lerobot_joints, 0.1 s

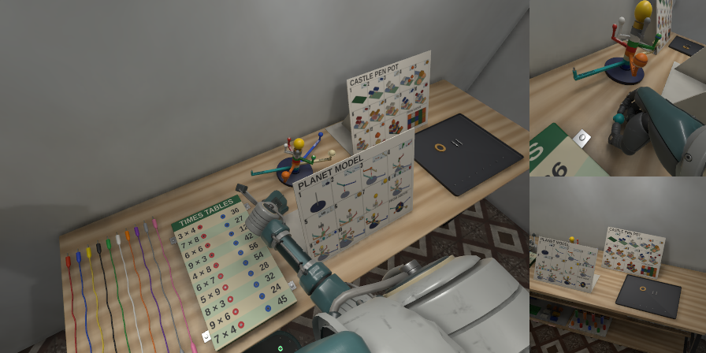R joints 1 9 -12 84 -31 -61 104, 514 -231 7, 38 12 -92, 32 -95 0, 8, tips 17 31 106, 18 62 108, 7 44 69, -10 41 61, -21 40 55. Torso joints 838. Base. Head -26 54. Camera 118 -35 790, 53 -26 -81, -44 -90 0
{"j1.pos": 0.6, "j2.pos": 9.3, "j3.pos": -12.3, "j4.pos": 83.6, "j5.pos": -30.6, "j6.pos": -60.7, "j7.pos": 103.9, "grip.pos": 8, "thumb_x.pos": 17.5, "thumb_y.pos": 30.5, "thumb_z.pos": 106.0, "index_x.pos": 17.8, "index_y.pos": 62.0, "index_z.pos": 107.7, "middle_x.pos": 6.5, "middle_y.pos": 44.1, "middle_z.pos": 68.6, "ring_x.pos": -9.7, "ring_y.pos": 40.9, "ring_z.pos": 61.3, "little_x.pos": -21.4, "little_y.pos": 40.3, "little_z.pos": 55.4, "t1.pos": 838.1, "forward.pos": 0.0, "left.pos": 0.0, "turn_left.pos": 0.0, "pan.pos": -25.9, "tilt.pos": 54.0}

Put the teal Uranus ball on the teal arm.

{"j1.pos": 0.5, "j2.pos": 8.7, "j3.pos": -11.6, "j4.pos": 83.5, "j5.pos": -31.1, "j6.pos": -60.4, "j7.pos": 103.4, "grip.pos": 6, "thumb_x.pos": 17.3, "thumb_y.pos": 30.7, "thumb_z.pos": 105.6, "index_x.pos": 17.9, "index_y.pos": 59.6, "index_z.pos": 106.8, "middle_x.pos": 6.5, "middle_y.pos": 44.2, "middle_z.pos": 68.6, "ring_x.pos": -9.8, "ring_y.pos": 41.1, "ring_z.pos": 61.8, "little_x.pos": -21.2, "little_y.pos": 40.3, "little_z.pos": 55.3, "t1.pos": 838.5, "forward.pos": 0.0, "left.pos": -0.2, "turn_left.pos": 0.0, "pan.pos": -25.8, "tilt.pos": 54.0}
